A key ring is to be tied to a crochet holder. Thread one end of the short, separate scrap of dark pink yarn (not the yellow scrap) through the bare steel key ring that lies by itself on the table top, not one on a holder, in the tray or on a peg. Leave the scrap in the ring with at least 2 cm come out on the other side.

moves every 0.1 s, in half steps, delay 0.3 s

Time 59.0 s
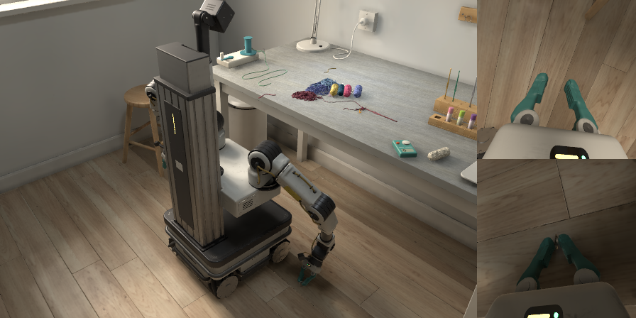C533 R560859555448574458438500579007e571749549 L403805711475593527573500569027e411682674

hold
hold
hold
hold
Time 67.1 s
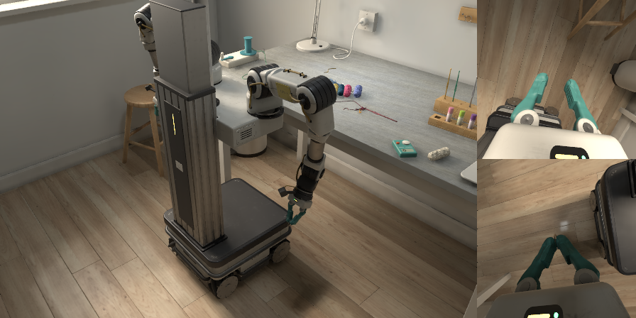C533 R541743522464589471437500578000e554621518 L403727711475593527573500569027e412604674

R500458500e500458500 L501458501e500458500
R500460500e500460500 L500460500e500460500
R501458501e500458500 L500460500e500460500
R501460501e500460500 L500460500e499460501
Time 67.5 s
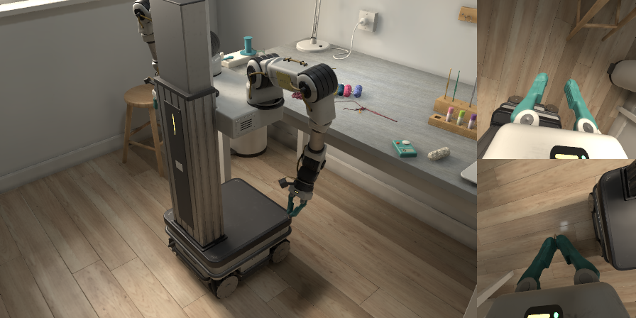C533 R541734523464589471437500578000e554613518 L403719711475593527573500569027e412596674

R500464500e501464499 L501464501e496464501
R501470499e500472497 L501470501e493470501
R501476501 L501476501e496478501
R501484501 L500484500
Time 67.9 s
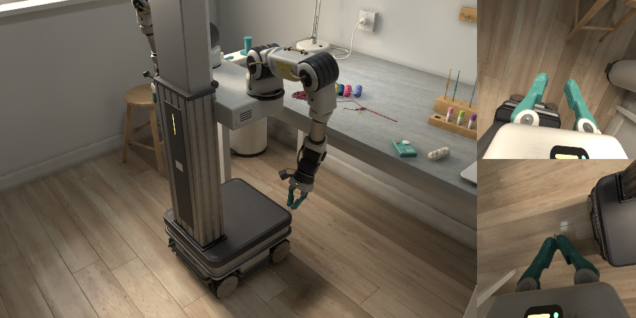C533 R541726523464589471437500578000e554605518 L403711711475593527573500569027e412588674

L501492499
hold
L501496501
hold
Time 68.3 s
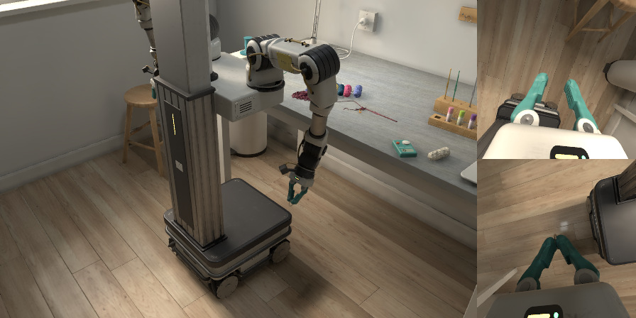C533 R541722523464589471437500578000e554600518 L403706711475593527573500569027e411583675

hold
hold
R500494500e500494500 L500496500e499496501
R500486500e500486500 L500488500e499488501
R500476500e500476500 L501476501e500478500
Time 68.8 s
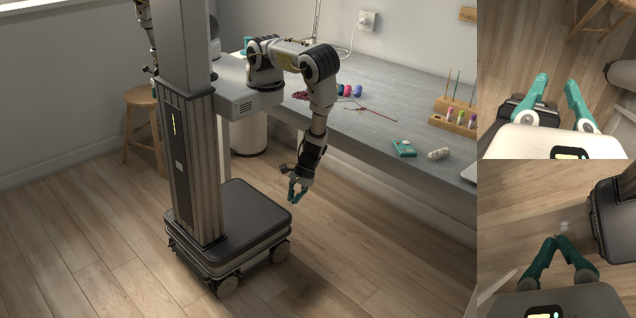C533 R541721523464589471437500578000e554600518 L403706711475593527573500569027e412582674

R501466501e500468500 L501466501e500466500
R501456501e500456500 L501454501e500456500
R501446501e501448501 L500446500e501448499
R500442500e500442503 L500442500e504444499
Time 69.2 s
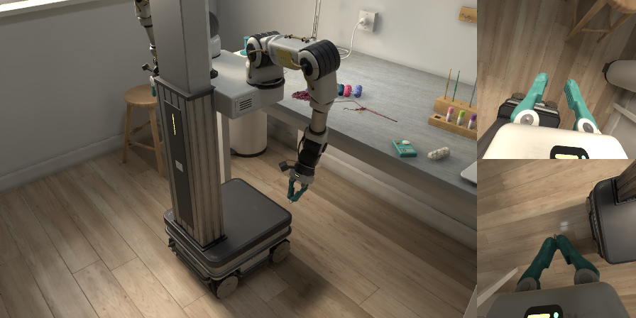C533 R541718522464589471437500578000e554597518 L403702711475593527573500569027e412580675

R500446500e500446503 L500446500e504446499
R500450500e500450500 L501450501e503450500
R501454501e500454500 L503454500e500456500
R503456500e500458500 L501458501e499458501
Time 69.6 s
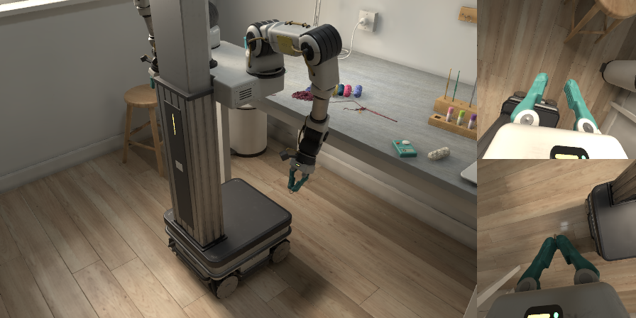C533 R541707523464589471437500578000e554587518 L403692711474593527573500569027e412570674

R503456500e500458500 L500456500e500458500
R500458500e500458500 L500458500e500458500
R500458500e500460500 L501458501e499460499
R500456500e500458500 L501456501e500458500
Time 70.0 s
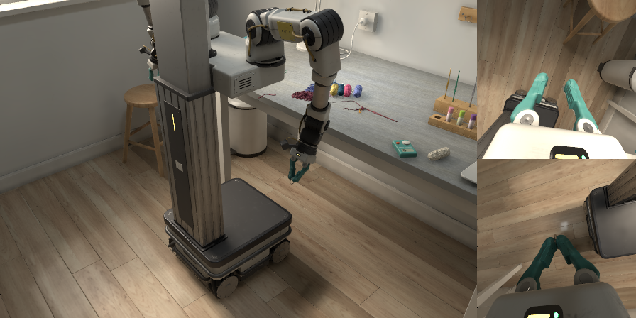C533 R541698522464589471437500578000e554577518 L403682711475593527573500569027e412560674

R501456501e500458500 L501456501e500456500
R501458501e500458500 L503456500e500458500
R501456501e500458500 L501456501e500456500
R500456500e500456500 L500456500e500456500
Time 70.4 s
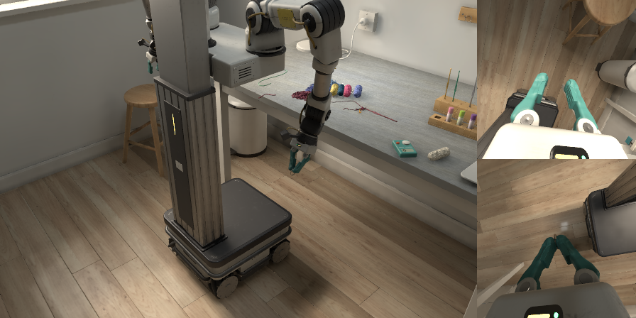C533 R541689522464589471437500578000e554569518 L403674711475593527573500569027e412552674

R500456500e500456500 L500456500e500458500
R503458500e500458500 L501458501e500458500
R503456500e500458500 L501456501e500458500
R501458501e500458500 L501458501e500458500
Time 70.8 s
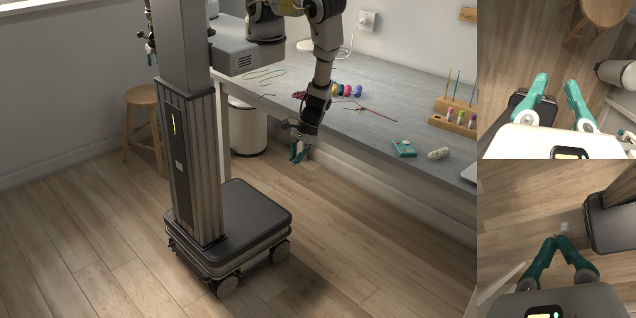C533 R541681522464589471437500578000e554560518 L403665711475593527573500569027e412543674

R500458500e500460500 L500458500e500458500
R500460500e500462500 L501460501e499462501
R501468501e501468499 L501468501e494468503
R501478501e501480499 L503478500e494478503
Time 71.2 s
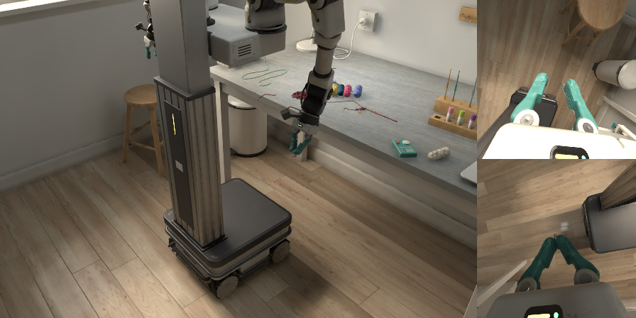C533 R541672523464589471437500578000e554551518 L403656711475593527573500569027e412534674

hold
hold
hold
hold
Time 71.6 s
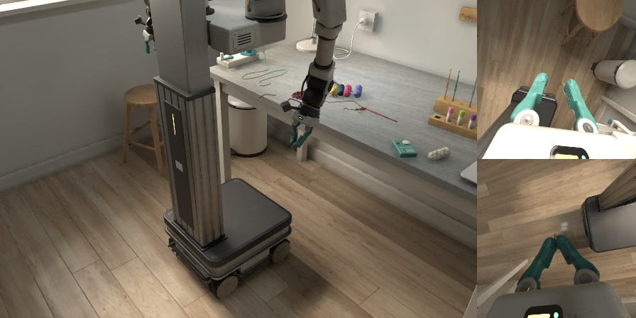C533 R541666522464589471437500578000e554545518 L403651711475593527573500569027e412528675

hold
R507496499500492500500 L521492510500508500500
R514496497500482500500 L545486523500516500500
R524494496500472500500 L573480538497526500500
R530494496499464501500 L593476546497532500500
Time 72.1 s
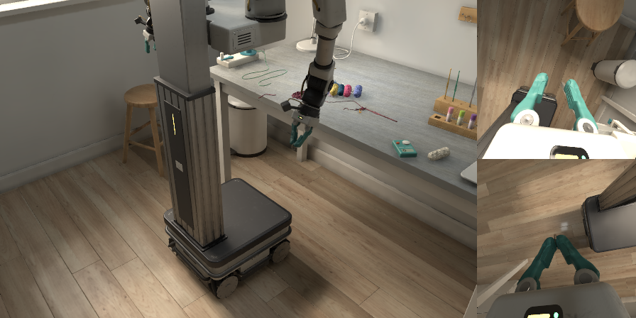C533 R541666522464589471437500578000e554545518 L403651711475593527573500569027e411528675

R533494496499460501500e549488533 L604474552497536500500
R534494495500458500500e559490546 L607472552499536499500
R535492496500458500500e560488553 L608474548497538497500
R534492495500460500500e553490552 L608476542497538497500
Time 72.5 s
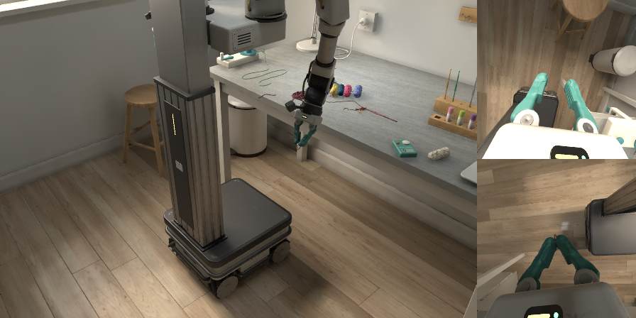C533 R545666521469588465425500566000e558544520 L416647717479593530583500556027e417524681

R533492496500460500500e548490549 L610480530499538499500
R533492496499460499500e545496551 L609482517500540500500
R533492496499458499500e539500551 L609488500500540500500
R531492498500458500500e528498540 L612492489499542499500
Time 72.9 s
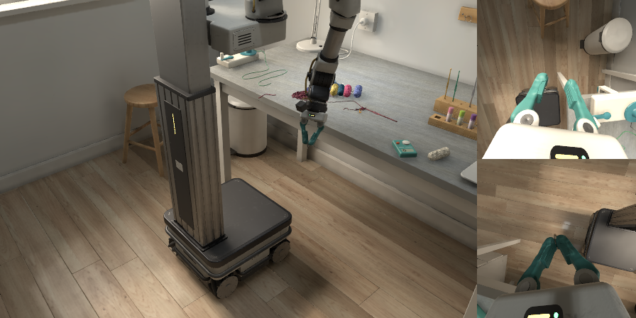C533 R552665521481588458409500541000e569542530 L438642727489594533595500532027e429519690

R531494500500460500500e518498527 L612496480499542499500
R531494503500460500500e517500526 L611496476500542500500
R532494505499460499500e514500523 L609498472500540500500
R532492507499458496500 L608498470500540500500
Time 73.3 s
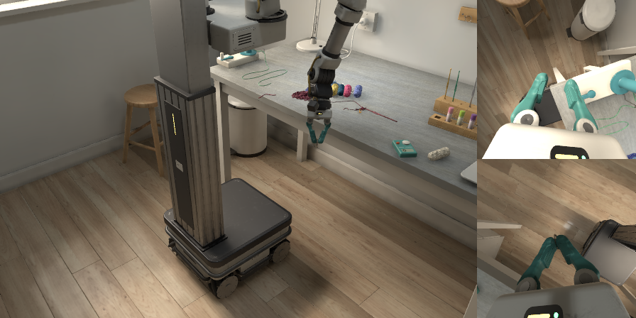C533 R558663520494588454401500513000e577541540 L460640728498594534600500505027e439517695

R535492510499460493500 L606504463500540497500
R538490513499460490500e507500513 L604510454500538497500
R538490519499460490500e512502521 L595518446503534497500
R537492523497460489500 L593522437503532497500
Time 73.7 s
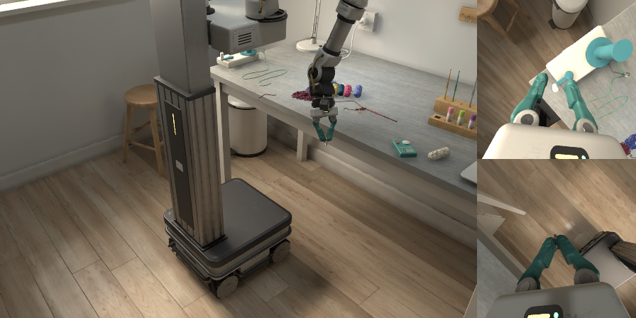C533 R565662521508588454401501484000e579540544 L483639723507594533597501476027e449518701

R536492526497460489500 L590526432504530496500
R534492526499460490500 L587528429504528496500
R535490527499460490500 L586530427503528497500
R535490527500460489500e514508528 L583530425503528497500
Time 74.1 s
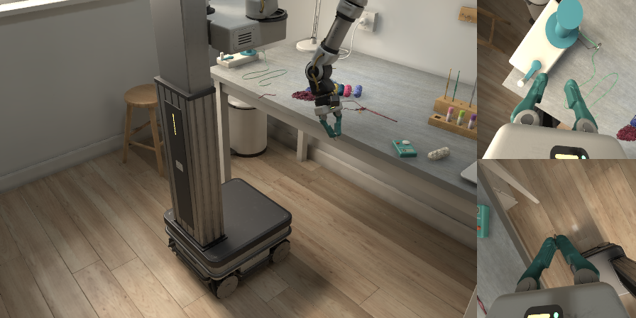C533 R573660525526587457410506457000e581540547 L503643712517593531588500452027e459525707

R534490529499460487500e515512530 L572532416503528497500
R529492530497460489500e511510520 L559532409504528496500
R525492531497460489500 L541534399504524496500
R521492533502462490500e510512521 L522532394501520496500
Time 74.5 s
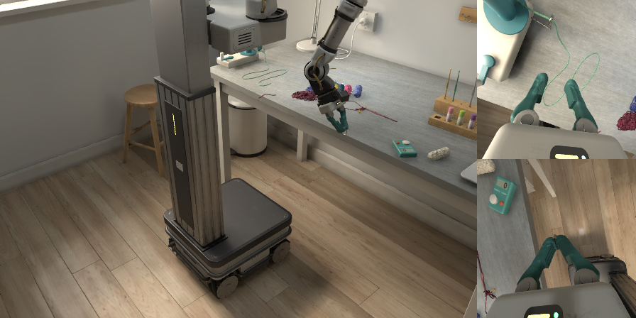C533 R580659530543584467426512433000e583541551 L521649697525592530577500436027e473538713

R519490537513470487500e507510516 L507532390501516496500
R518490541526480483500e501508499 L498532390501516496500
R514492545534486483500e493512479 L491532388501516496500
R508492548537486483500e490514470 L486530391500514497500
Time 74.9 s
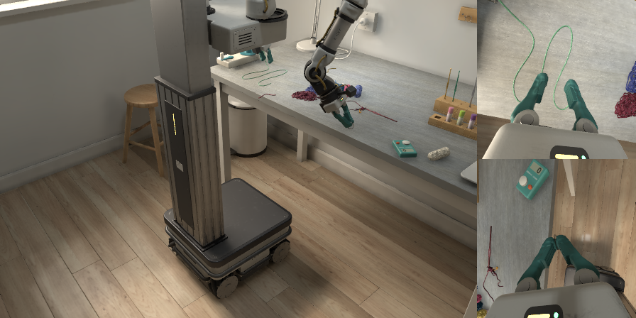C533 R586657537557580480448515416000e586543556 L531656678531591527565501424027e488553712

R504492550537486483500e490516467 L479524398503512497500
R502490551537486483500 L473520406501510496500
R501490550537486483500 L468518416501508496500
R497492551537486483500 L467518423501506496500e529562447
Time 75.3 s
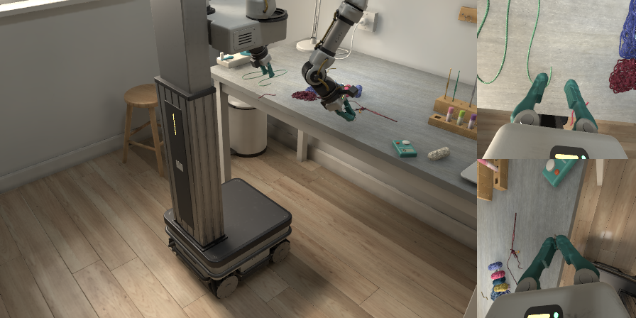C533 R589656546566575503462537416000e585545554 L530663655536590525556500417027e500570705

R495494552537488483500 L470516443e520546455
R492494552537488486500e488534470 L476516464
R489494555537486495500e488522473 L485512481
R484496558537482503500e493520487 L489508489
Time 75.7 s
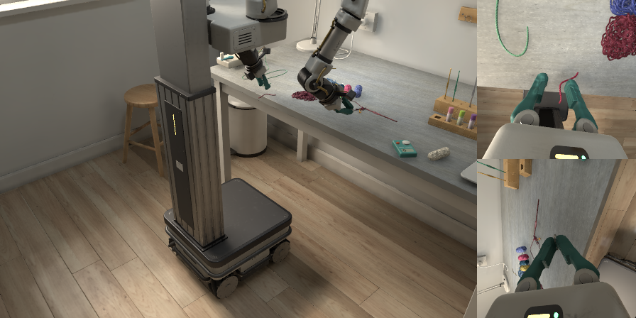C533 R590654556572564527475561425000e584550549 L525667637540589524551500414027e507584694

R480498559538482508500e500520500
R478500558537482509500
R478502558537482509500
R478502558537482509500
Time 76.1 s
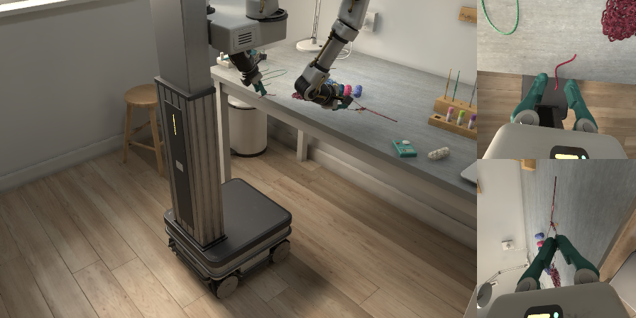C533 R588654568571551549484579441000e582555545 L521670632540588524551500414027e508589689

R478500552532484507500
R480498545527486507500
R484498532521490504500
R490498521514492503500
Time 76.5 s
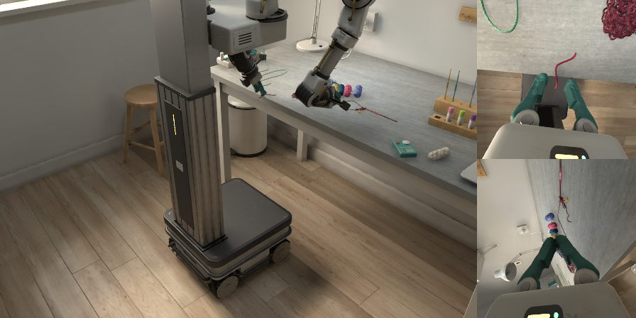C533 R584654579561539569485591462000e582561546 L521670632540588524551500414027e508589689

R493498510
hold
hold
hold
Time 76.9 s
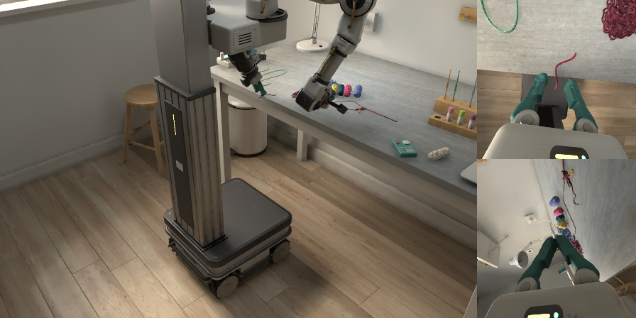C533 R581654586553530579484595475000e583566547 L521670632540588524551500414027e508589689

hold
hold
R499498501
R497498503 L496500501
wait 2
L497498500
hold
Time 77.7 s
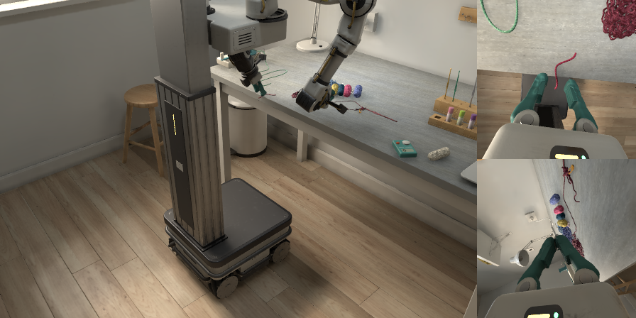C533 R580654587553529580484596476000e583566548 L521670632540588524551500414027e508589689

hold
R501498499494498497500
R507500499486494494500
R510502496477488491500
R513506493470484490500
R513506493468482487500
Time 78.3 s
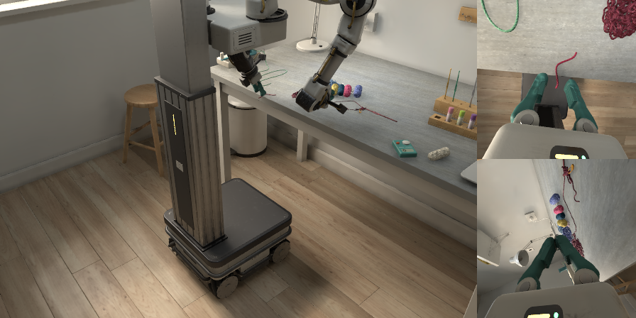C533 R581654587553530579484595474000e583566548 L521670632540588524551500414027e508589689

R514506492466482485500
R513506493468482487500
R513506493466482488500
R514506492466482488500
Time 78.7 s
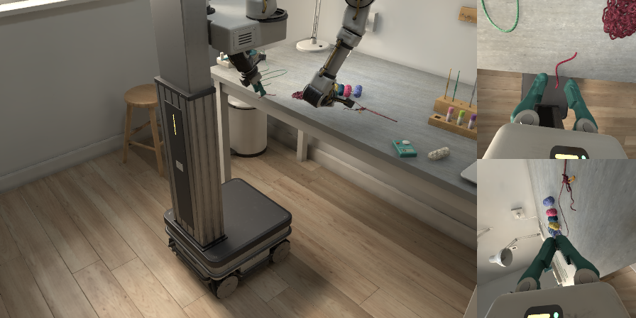C533 R583655586547541578495590456000e585560552 L521670632540588524551500414027e508589689

R514506492468482487500
R514506492468484487500
R513506490466484485500
R513506490468482487500e504476527
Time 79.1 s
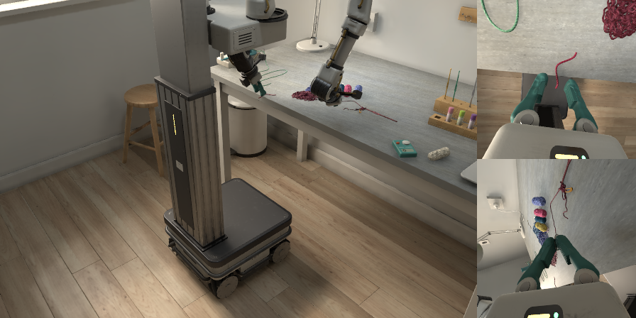C533 R587657584542555572509577437000e588554559 L521670632540588524551500414027e508589689

R514506492468482487500
R514504492466482488500
R513504490465484487500
R513504490466482485500
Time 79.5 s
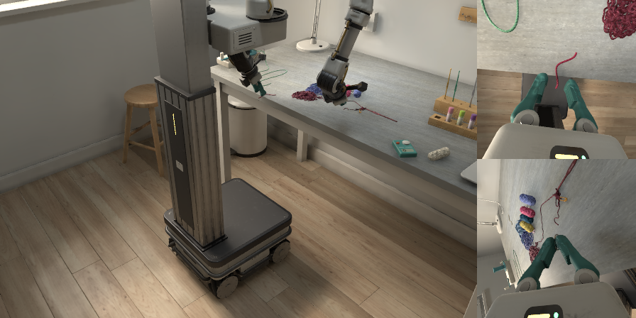C533 R590659582539566564525559423000e589550565 L521670632540588524551500414027e508589689

R516506490468482487500
R516506490468482487500
R513506490468484487500e499496554
R513510490469484488500e498510566
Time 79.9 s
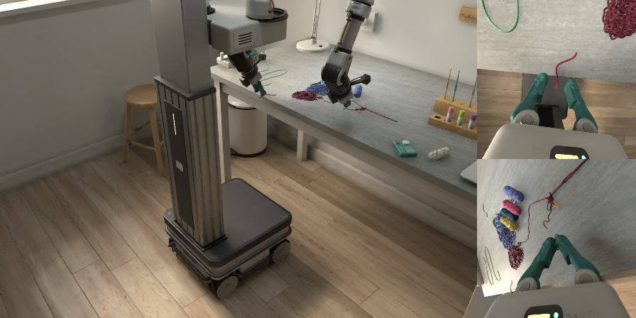C533 R593660580539576552540537416000e589546572 L521670632540588524551500414027e508589689

R514516492470484490500e496518574
R514526492476484495500e495528566
R511534492480488500500e492542558
R507536493484490501500e492540547
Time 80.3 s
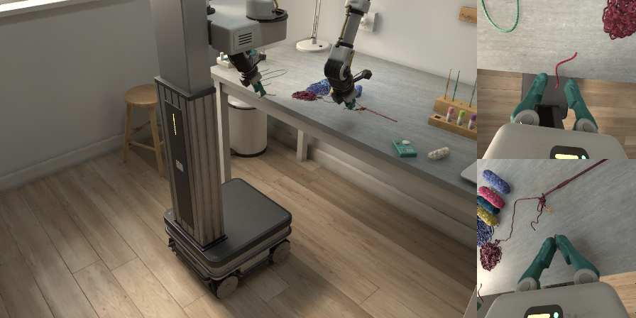C533 R596662578540583539553514416000e589546583 L521670632540588524551500414027e508590689

R504530496490494501500e494534534
R500520497494496500500e494526525
R499512499e494522520
R497506500
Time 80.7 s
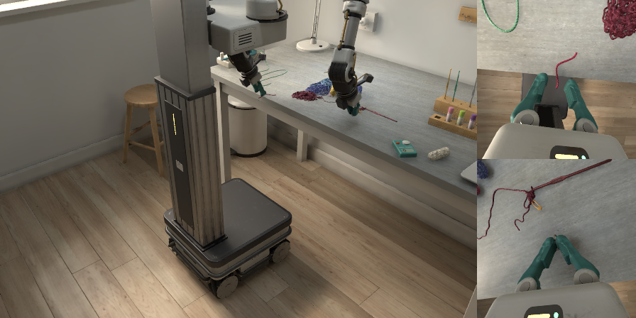C533 R599669576538587531561502421000e588553594 L521670632540588524551500414027e508590689

hold
hold
hold
hold
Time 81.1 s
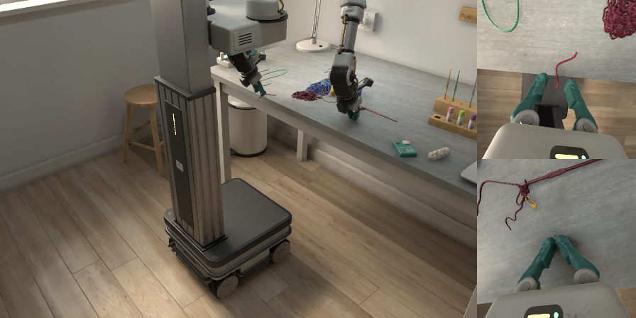C533 R600672576537588529562500422000e587557598 L521670632540588524551500414027e508590690

hold
hold
hold
Re497504508
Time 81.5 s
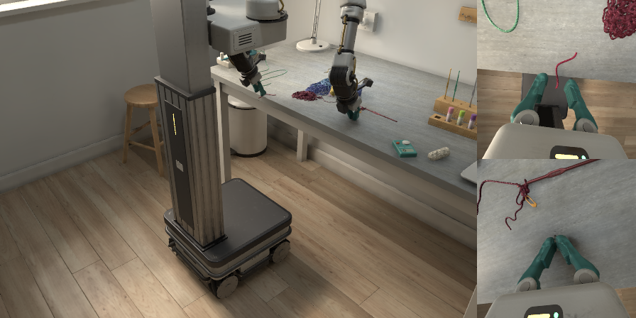C533 R600672576537588529562500422000e587557598 L521670632540588524551500414027e508590690

hold
R497498500500500500508
hold
hold
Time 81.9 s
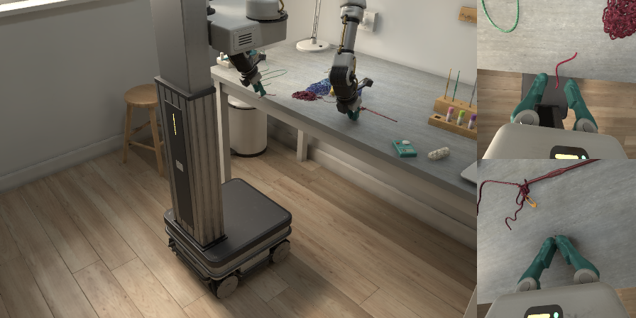C533 R600672576537588529562500422000e587558599 L521670632540588524551500414027e508590690

hold
Re496506513
R497496500e493510518
R496494499e491510523
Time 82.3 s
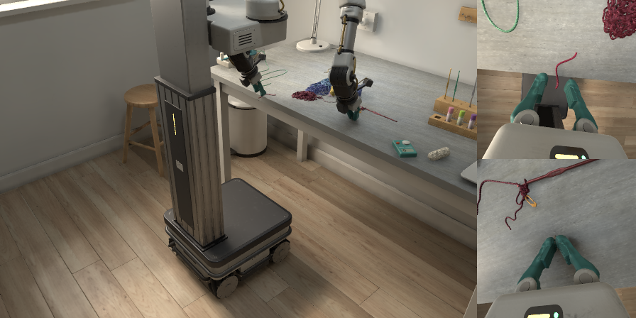C533 R600672576537588529562500422000e587558599 L521670632540588524551500414027e508590690

R496492499e493506518
R496492499e493508515
Re494502514
R496496499
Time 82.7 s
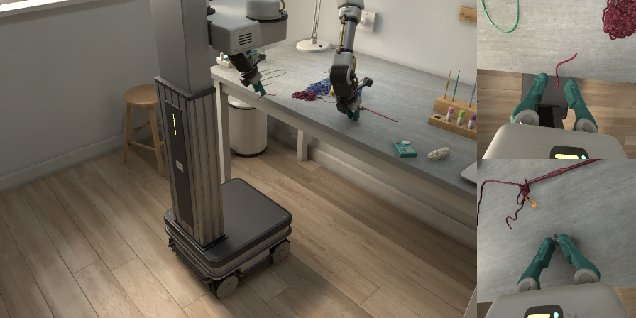C533 R599671576537588529562500422006e585559602 L521670632540588524551500414027e508590690

hold
R497498500
hold
hold
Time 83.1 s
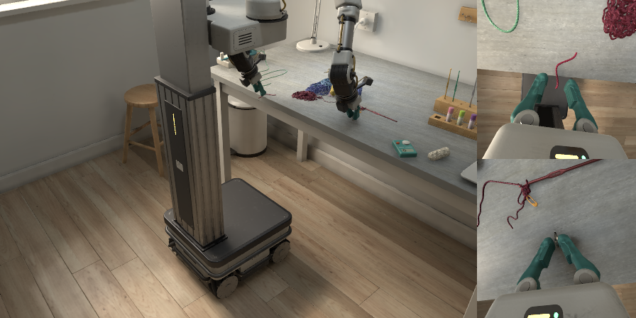C533 R599671576537588529562500422006e584560605 L521670632540588524551500414027e508590689

L499504496500500500491
L497510491e514502486
L497518491e520500480
L499520496e519500482
L499518499e509502489
L497514500
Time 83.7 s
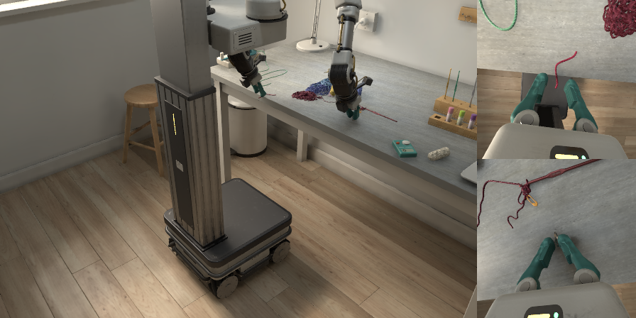C533 R599671576537588529562500422006e584560605 L521671631540588524551500414027e509590688

hold
hold
hold
L500498500500500500482
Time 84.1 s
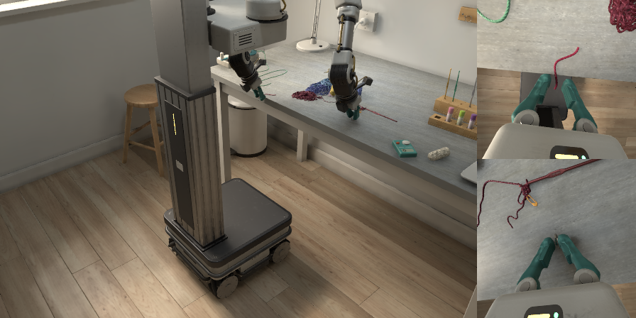C533 R599671576537588529562500422006e584560605 L521675630540588524551500414018e512591685

L500500500
hold
hold
hold
hold
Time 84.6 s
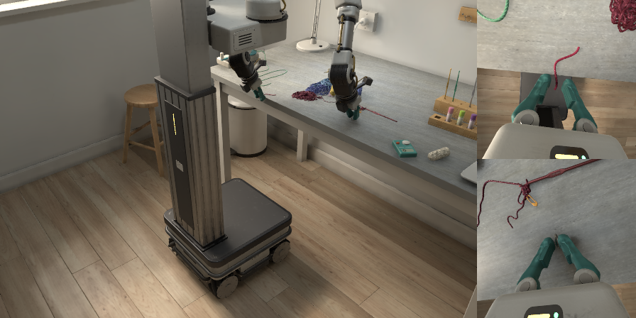C533 R599671576537588529562500422006e584560605 L521675630540588524551500414018e512591685

hold
L497500500
hold
hold
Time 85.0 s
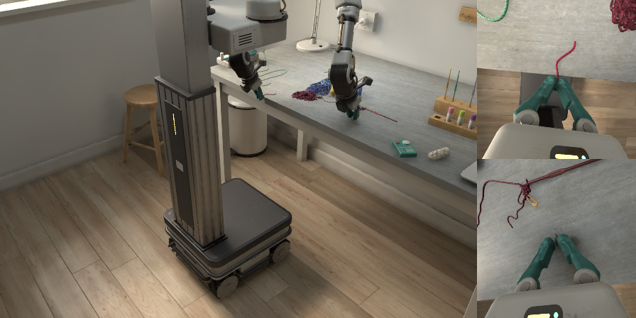C533 R599671576537588529562500422006e584560605 L521676630540588524551500414000e512591685

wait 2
L501496501
L507490501
L518482504500502500500
L532472507500508500500
L549466510499516501500
L565464515499524504500
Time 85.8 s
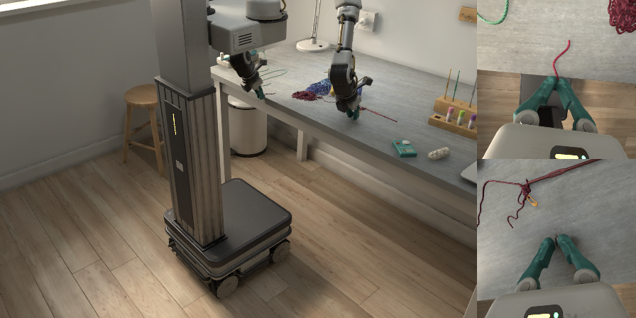C533 R599671576537588529562500422006e584560605 L522674631540589524551500414000e512590686

L573460518499530504500
L575460519500534506500
L569458519500534506500
L561452522499534504500
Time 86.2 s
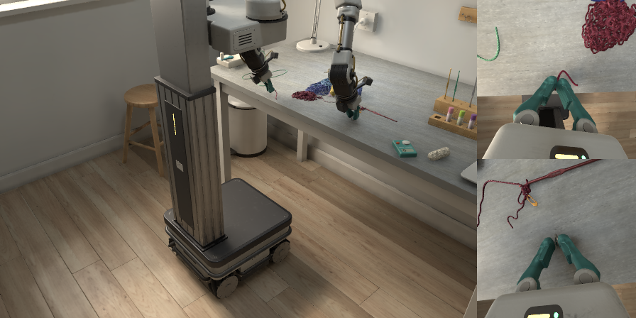C533 R599671576537588529562500422006e584560605 L533668633541589518539501408000e514582690

L545446526499536504500
L529442530499536507500
L512440533499536507500e480402517
L501436535499536507500e472394514
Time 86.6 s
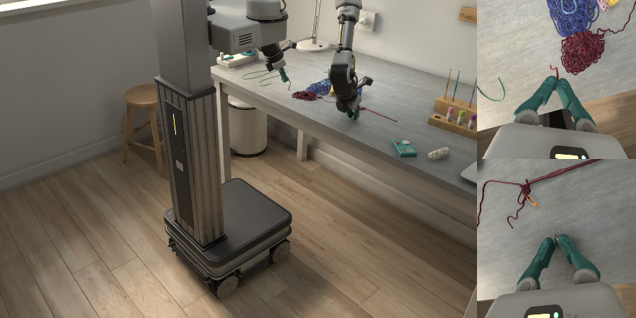C533 R599671575537588529562500422006e584560605 L547659637541591508516502401000e515566694

L495436535499534504500e467396504
L494438534499532504500e465398495
L495448530500528506500e470412487
L497460523500520506500
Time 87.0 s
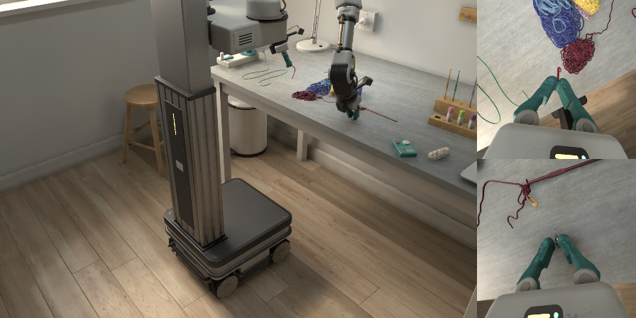C533 R599671576537588529562500422006e584560605 L550646644537593497490501400000e511546698

L497476514500512503500
hold
hold
hold
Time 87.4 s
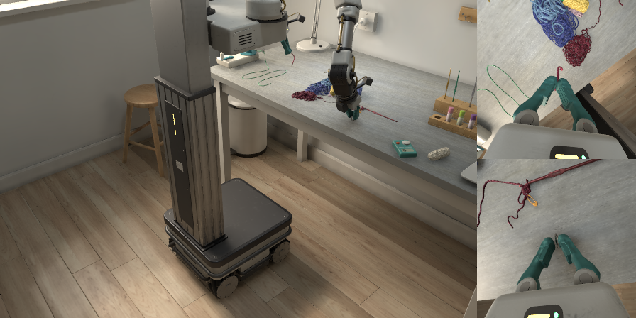C533 R599671576537588529562500422006e584560605 L549637649533594491473500404000e505528696

hold
hold
hold
hold
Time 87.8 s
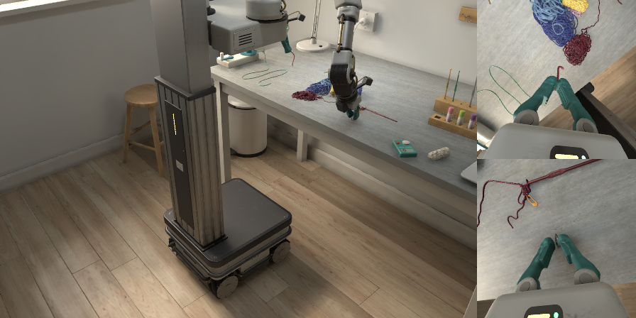C533 R599671576537588529562500422006e584560605 L549636650533594491472500404000e504526695

hold
hold
hold
hold
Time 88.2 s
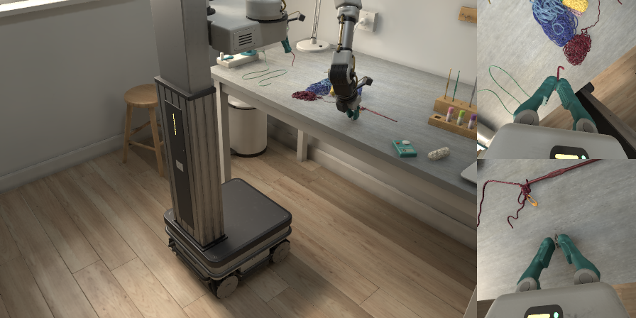C533 R599671576537588529562500422006e584560605 L549636650533594491472500404000e504526695

hold
hold
hold
hold
